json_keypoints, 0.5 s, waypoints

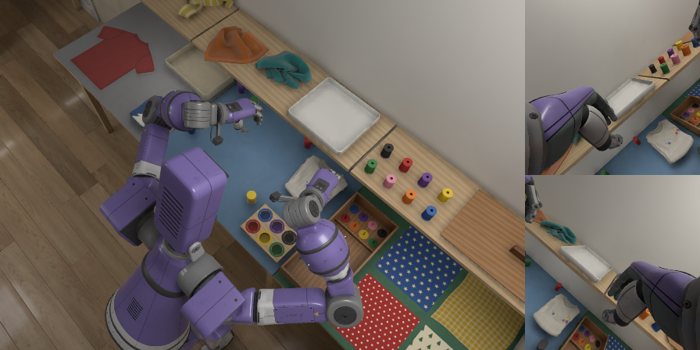R 468 -148 1281, 30 8 -95, 93 22 31, 27, tips 15 26 124, 21 67 125, 4 68 126, -13 68 121. L 467 141 1282, 30 -5 -95, -94 17 -31, 27, tips 15 -26 125, 21 -68 126, 4 -68 125, -13 -68 121. Base. Camera -22 -416 2353, 33 34 -88, 73 -68 1
{"right": {"points": [432.2, -157.3, 1395.3, 446.4, -153.4, 1273.9, 489.4, -143.0, 1288.2], "thumb": [14.9, 26.1, 124.2], "index": [21.0, 67.4, 125.2], "middle": [4.4, 67.9, 125.6], "ring": [-12.6, 68.1, 121.4]}, "left": {"points": [430.6, 147.6, 1396.2, 445.1, 145.4, 1274.8, 488.8, 137.3, 1289.2], "thumb": [14.9, -26.0, 124.5], "index": [20.5, -67.7, 125.7], "middle": [4.0, -67.9, 124.9], "ring": [-12.6, -68.0, 121.5]}, "base": [0.0, 0.0, 0.000]}

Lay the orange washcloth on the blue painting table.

{"right": {"points": [432.5, -156.1, 1395.6, 446.4, -152.4, 1274.2, 490.0, -141.9, 1288.6], "thumb": [15.1, 25.7, 124.5], "index": [21.0, 68.0, 125.3], "ring": [-12.6, 67.4, 121.9]}, "left": {"points": [430.9, 149.0, 1396.3, 445.3, 146.6, 1274.9, 489.2, 138.4, 1289.4], "thumb": [14.8, -26.1, 124.5], "index": [20.6, -67.9, 125.2], "middle": [4.1, -68.4, 125.0], "ring": [-12.5, -67.2, 121.6]}, "base": [1.3, 51.6, 0.002]}
